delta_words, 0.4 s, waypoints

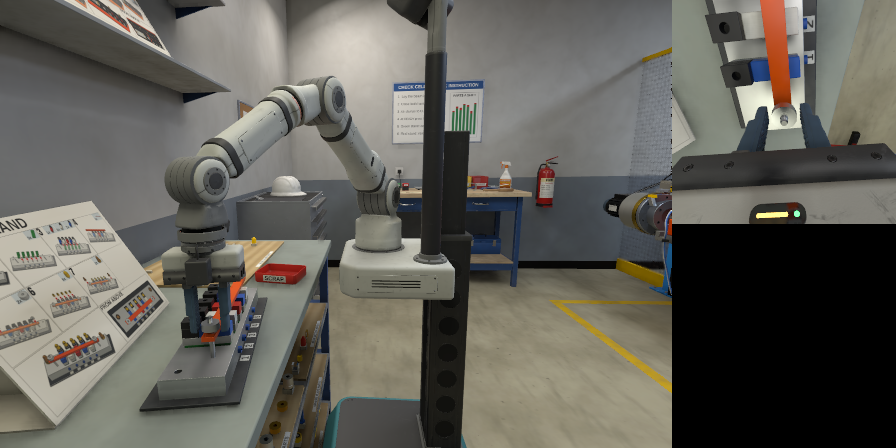R -203 249 523, 0 100 0, 100 0 9, 35. Base. Camera 347, 0 18 98, 100 2 0

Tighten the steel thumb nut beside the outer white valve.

R left 1 up 39 away 11 ccw 9 open 1 B500500500
